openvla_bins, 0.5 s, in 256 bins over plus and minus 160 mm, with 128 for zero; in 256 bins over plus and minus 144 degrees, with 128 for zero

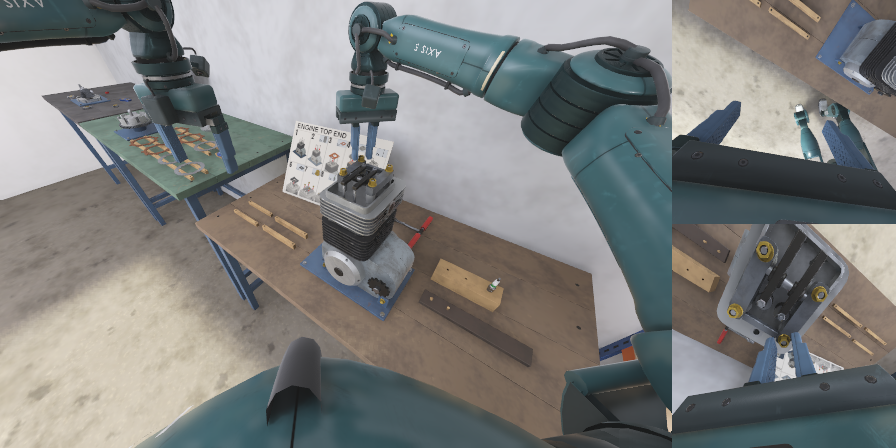R 58 -157 498, 0 73 68, -98 12 -13, 21. L -244 -119 416, 0 73 68, 94 23 -25, 110. Base. Head -7 43. Camera 582, 0 -73 -68

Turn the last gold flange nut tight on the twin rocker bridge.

128 128 128 128 119 119 0 128 128 128 128 128 128 255 128 128 128 128 128
